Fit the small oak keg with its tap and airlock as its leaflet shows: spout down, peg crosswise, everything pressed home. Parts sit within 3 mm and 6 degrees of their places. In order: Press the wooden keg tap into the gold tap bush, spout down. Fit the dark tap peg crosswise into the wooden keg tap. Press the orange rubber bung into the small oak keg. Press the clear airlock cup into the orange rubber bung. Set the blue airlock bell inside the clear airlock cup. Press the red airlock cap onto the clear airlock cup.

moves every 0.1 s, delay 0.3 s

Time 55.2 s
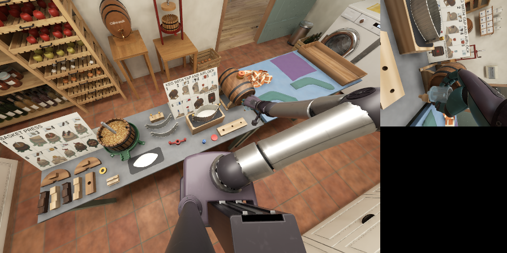C563 R601673383537582543424500565034t515520624i524570625m506570625r490541558l479540553e600557293

R493447545500499500500
R491453550500499500500r499501499
R489458554500499500500e471497527
R487465558500499500500
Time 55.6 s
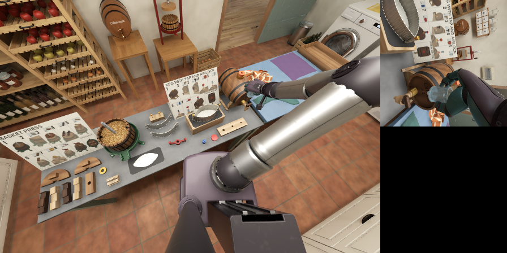C563 R600655394537582544423500564034t515520624i524570625m506570625r490542557l478541551e587548298

R487471560500499500500
R486478560501499500500
R487485557501499500500
R489499544501499500500
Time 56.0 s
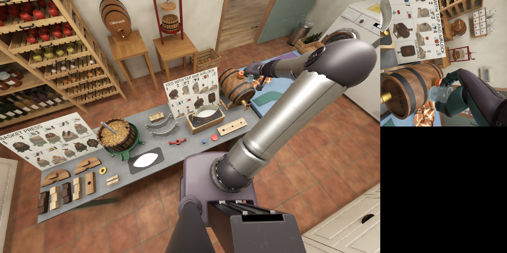C563 R596641416536583544422500563034t515520624i524570625m506570625r490542556l478541551e574546311

R493511529
R497513513e505515513
R499507504
hold
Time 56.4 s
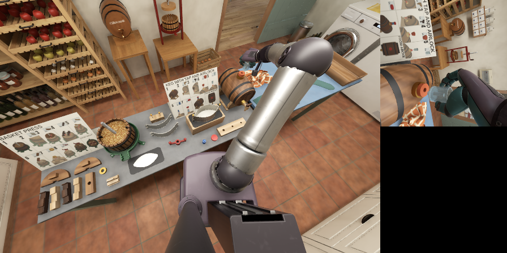C563 R592639433535583544421500562034t515520624i524570625m506570625r490542556l478541551e569553322

hold
hold
R500501499499500501500
R500502499498500501500
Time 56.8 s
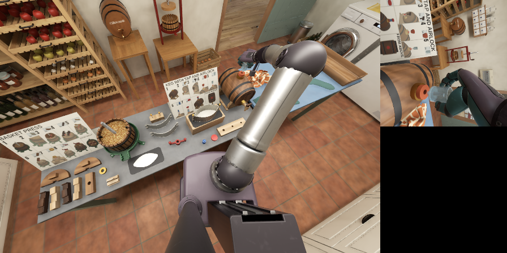C563 R592641434535582545422500562034t515520624i524570625m506570625r490542556l478541551e571555323

R500502500497500502500
R500502500497500502500
R500504499
R500507499
R499509499
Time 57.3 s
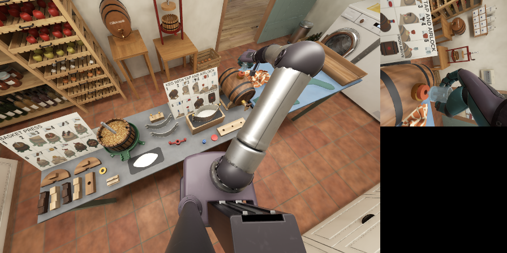C563 R592641434534583543421500562034t515520624i524570625m506570625r490542556l478541551e570556324

R499511499
R500513499
R500513499
R500513498
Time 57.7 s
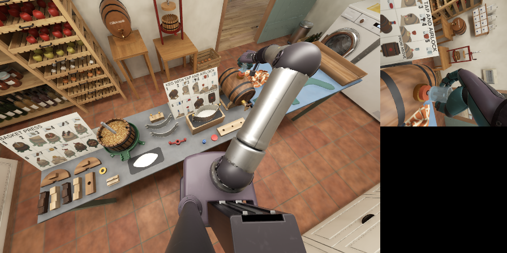C563 R592644435533585542421500562034t515520624i524570625m506570625r490542556l478541551e570557326

R500511498
R500510498
R500513498
hold
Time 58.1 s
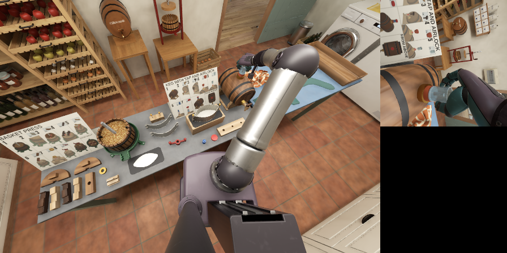C563 R592649435533585542421500562034t515520624i524570625m506570625r490542556l478541551e571559327

R500512498
hold
R500510498
R500506498
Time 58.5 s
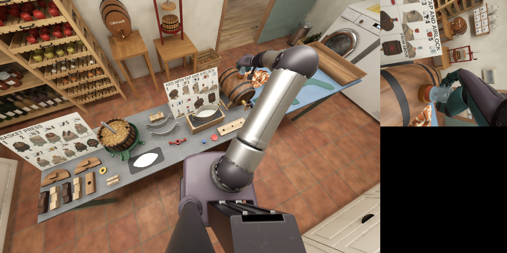C563 R592649435533584542422500562034t513520624i523570625m506570625r490542556l478541551e572560328

R500501498
R500497498
R500494498
R500494498
hold
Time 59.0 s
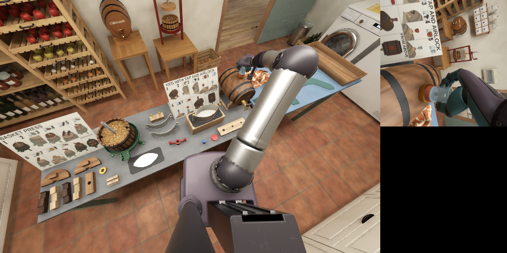C563 R592649435533584542422500562034t514520624i523570625m506570625r490542556l478541551e572560327

Rt502529492r500501499
hold
hold
Rt500515497i499492498m500492498
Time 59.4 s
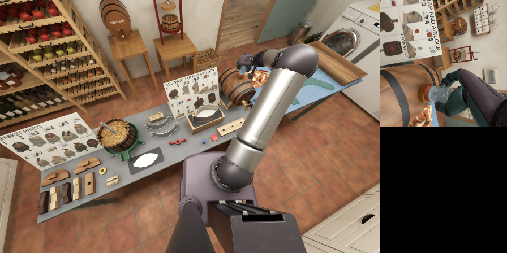C563 R592649434533585541421500562034t515521624i524570625m507570625r490543556l478541551e571559326

R499497498t500500499i500499500m500499500r500499500
Rt500498500i500502500m500502500
R499497498t500496500i500504500m500504500
R497491494t500491500i500510500m500510500r500499502l500499501e500494495
R493483490t500485500i500517500m500518500r500499503l501497503e497488490
R489472485t500489500i500513500m500514500r500499507l501498505e492479484
R487465482r500499506
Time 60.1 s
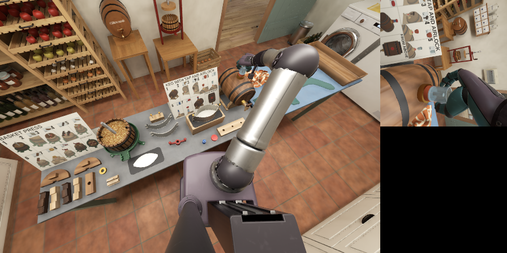C563 R592648434533585542421500562040t515518624i524573626m507573626r490542556l478541551e571559326

R487465483t500499500l500500502
R489470485r500500502l500501503
R493481490r500500502
Rr500500502
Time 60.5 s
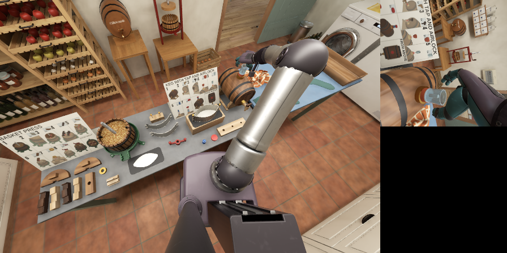C563 R589639430533585542421500562069t515505624i524588626m507589626r490540563l479539556e567550320

Rr500500502l500500501
hold
Rl500499501
hold
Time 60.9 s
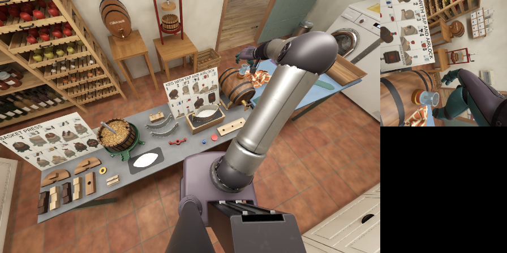C563 R586632427533585542422500562069t515504624i524588626m507589626r490540565l478540558e565547317

Rt500498500i498503500m499494498
Rt500493500i496509500m498477490
Rt500488500i494514499m498462473
Rt500486499i493513498m500463460l501500500
Rm503479461
Rm502493477
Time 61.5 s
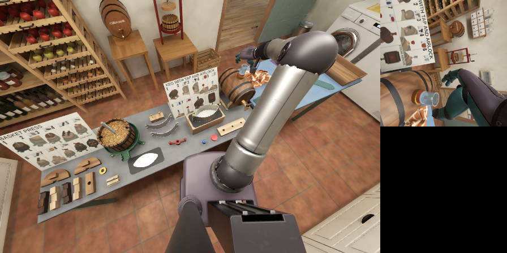C563 R586632427533585542421500562069t515500625i521595626m505573619r490540566l478539559e565547317

Rm500499491
Rt500499500m500500497
R499500497500499500500t500510501i500495501
R496504489500498500500t500516501i500489501
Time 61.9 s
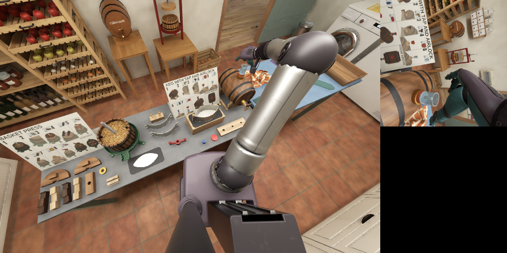C563 R586632427533585542421500562071t515489623i515605624m506544576r490540566l479539559e565547317

R492510479500496500500t500514501i499486501
R487517465500494500500i499487500
R484523454500492500500i500487500e514489476
R480526448500490500500t500502498i500487500
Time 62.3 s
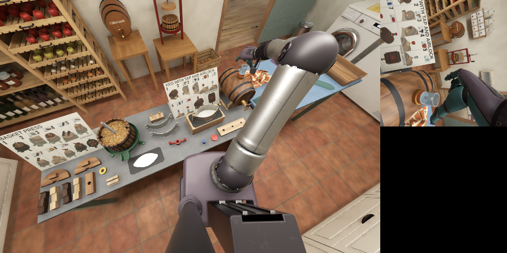C563 R586633426533585542421500561061t515495624i515599625m506544575r490540566l479539559e565547317

R478529445500489500500t500508499i500487500
R476530446500488500500t500511500i500495500
R475531446500489501500t500511500i500495500
R474531447500489501500t500510500i500497500e517499481
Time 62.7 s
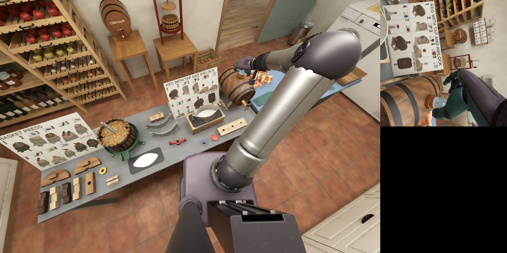C563 R580641411528585545415500553041t515505625i515580625m506544574r490540566l479539559e570542307

R474531447500489501500t500504499i501492499m500500499r500500499e518502483
R473531447500488500500t500502500i500498500m500499500r499500500e519504486
R473531448499488500500t500504500i500496500r500500499e519506489
R472532448499488500500t501515497i501487497m500500498r500500498l500500498
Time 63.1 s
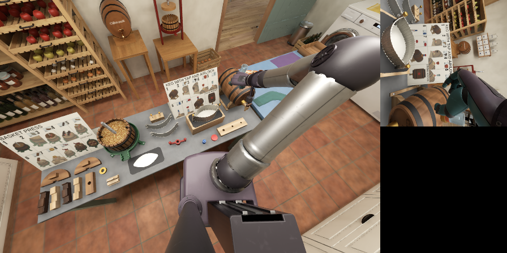C563 R572651395523584548410500543027t515517624i515574625m506544574r490540566l479539559e574541302

R473532449500488500500t500503500i500497500m500501500r501500500l500501500
R472532449500488500500t500497501i500505501r500500501l500500501
R472531449500488500500
R472532449500488500500m500500501
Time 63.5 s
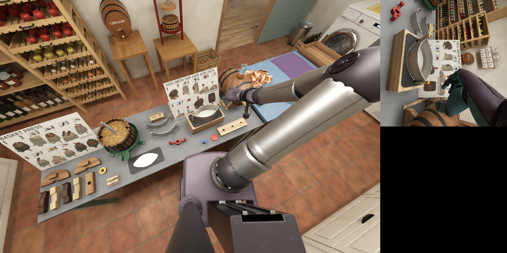C563 R561663375515585551404500528011t515527623i516564624m506543573r490540565l479539558e583544296

R471532450500488501500t500499500e534527498
R472532451500488500500e537533498
R472532452500489500500
R472533453500489500500
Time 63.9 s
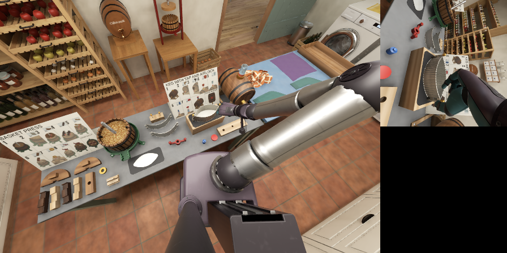C563 R551674358508584553401500514021t515521625i516572626m506544574r490540566l479539560e593551295

R472534454499489500500
R473535456499488500500
R473536459500489500500
R473539464500489500500
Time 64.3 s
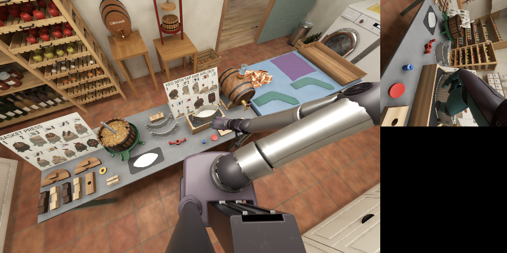C563 R541686342501584554400500501021t515521625i516572626m506544574r490540566l479539560e606566295

R475541471500491500500
R481539485500493500500
R488533497500496500500
R494521503
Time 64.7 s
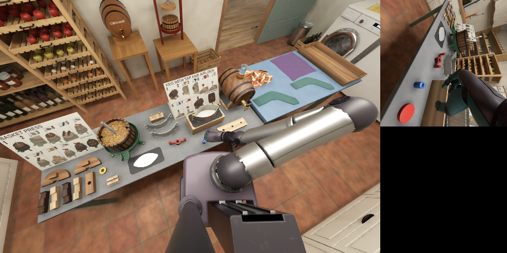C563 R531699329494584553401500488021t515521625i516572626m506544574r490540566l479539560e611583304

hold
hold
R500500499
hold
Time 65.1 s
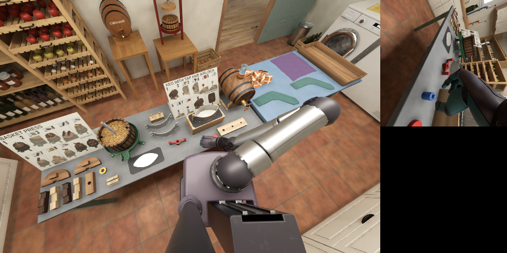C563 R527709327491584553401500484021t515521625i516572626m506544574r490540566l479539560e610593312

hold
hold
R501500500
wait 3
R499508505t500506500i499495500
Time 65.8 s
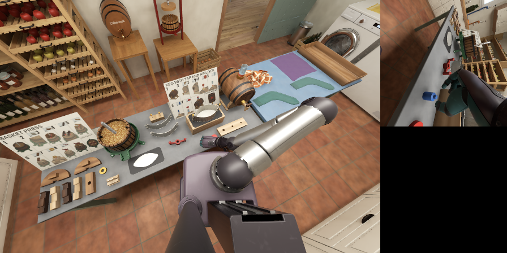C563 R528710327491584553401500484021t515521625i516572626m506544574r490540566l479539560e610593312

R499515510500500499500e499515507
R498518512t500506500i500494500e499517509
R498515510t500505500i500494500e499515507
Rt500505500i501494500e498509505
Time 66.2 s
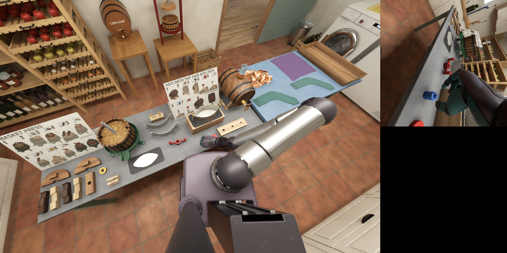C563 R528711328491584553401500484018t515524625i515570626m506544574r490540566l479539560e610593312

R499504501t500504500i501494500
Rt500505500i501494500
Rt500505500i500494500
Rt500505500i500494500
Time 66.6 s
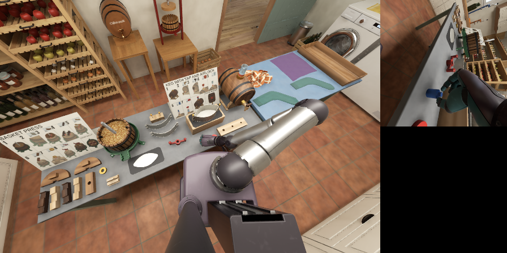C563 R527716331492585553401500484007t515530625i516563626m506544574r490540566l479539560e610599314

Rt500501499i500497499
Rt500505498i501494498m500500498r500500499l500500499
R500498500t500507497i501494497m500500497r500500497l501500497
R501488500t501508498i501494498m500500497
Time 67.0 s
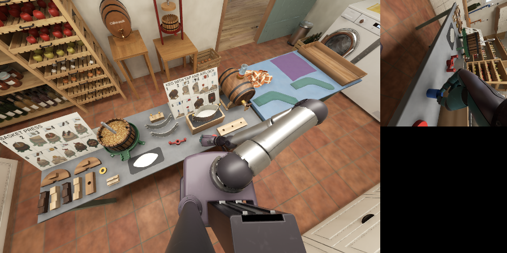C563 R527716331492585553401500484002t515534625i516558627m506544574r490540566l479539560e610599315

R502475501m500500497r500500497l501500497
R509463505500502500500t501506499i501493498m500500497r500500497l500500498
R517455511500505500500m500500497l500500498
R527454520500508500500
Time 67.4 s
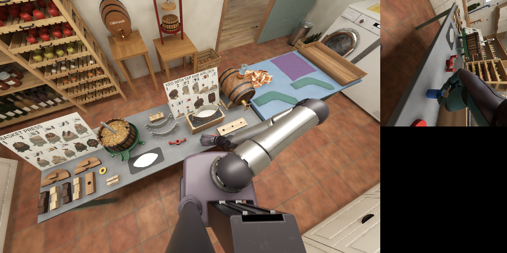C563 R528713332492585553401500484001t515535624i516557626m506544571r490540563l479539557e610595313

R534455527500510500500m500500497r500501498l500501498
R537458534500512500500
R535459539500512500500
R531460543500511500500
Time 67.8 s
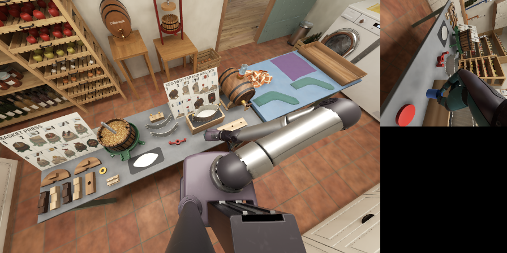C563 R534699336495585553401500490001t515534625i516557626m506544568r490540561l479539555e612583303

R528460545500511500500
R528461546501511500500
R527461547501511500500
R527462548501511500500
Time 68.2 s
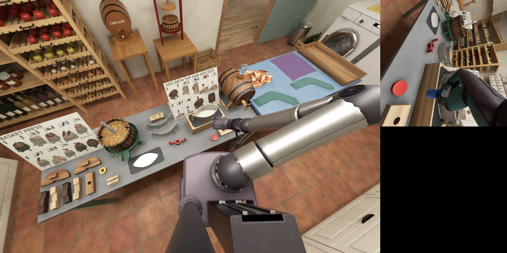C563 R546685350502585553400501503001t515534625i516557626m507544566r490541559l479540554e604563296

R526462549500511500500e469476501
R526462549500511500500
R525462549500511500500
R525462549501511500500
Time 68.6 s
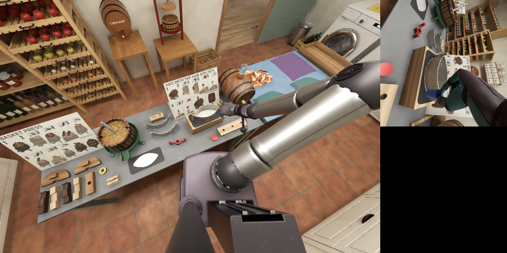C563 R556672366509584553401501516001t515534625i516557626m507544566r490541559l479540554e589549298

R524462549501511500500
R525462549501511500500
R525462549500511500500
R525462549500511500500e486499513
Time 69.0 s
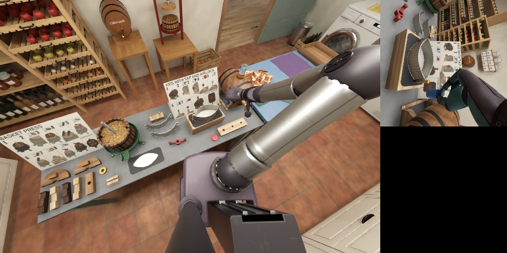C563 R565659383515585551404500528001t515534625i516557626m507544566r490541559l479540554e580543299

R525461549501510500500
R525462549501510500500
R525462549501510500500
R524462550500511500500
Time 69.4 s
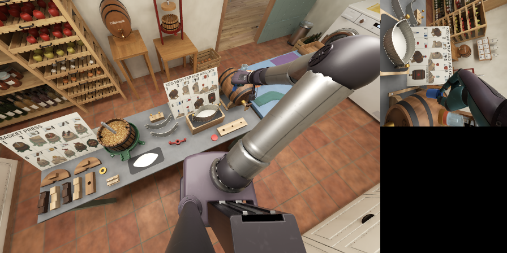C563 R575645403522585548409500542001t515534625i516557626m507544566r490541559l479540554e572542304

R525463549500511500500
R524466549501511499500
R523472546501510499500e495519527
R518488536501508499500
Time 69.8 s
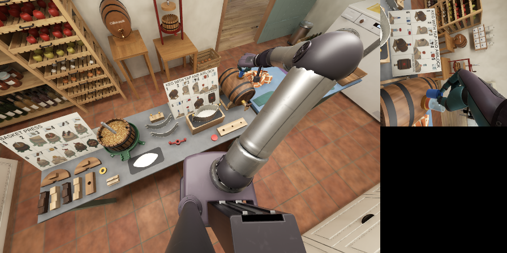C563 R584632420528585545415500553001t515534625i516557626m507544566r490541559l479540554e568544312

R513504524501505500500
R507510511
R503506504501501500500
hold
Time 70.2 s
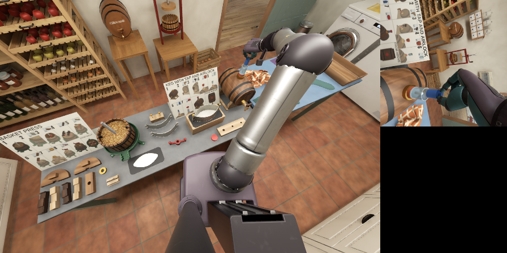C563 R592626433533585542421500561001t515534625i516557626m507544566r490541559l479540554e567550320

hold
hold
R499503498501500500500
R499505497502500500500
R499508497
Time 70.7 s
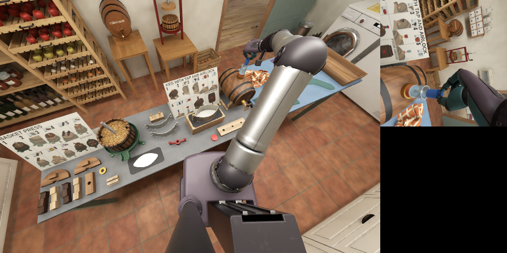C563 R592628435533584542421500562001t515534625i516557626m507544566r490541559l479540554e567552322

R500508498
R500510499
R500511499
R499512498500500501500
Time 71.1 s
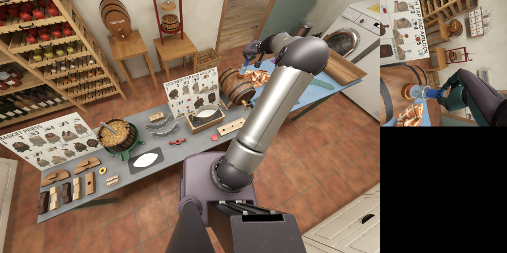C563 R592630434533584544421499562001t515534625i516557626m507544566r490541559l479540554e568552321

R499512498
R500512499
R500513499
R500513499
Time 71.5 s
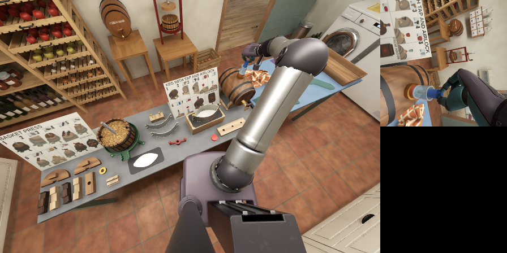C563 R592633434533584544421499562001t515534625i516557626m507544566r490541559l479540554e569553322

R500512498
R500507499
R499503499
hold
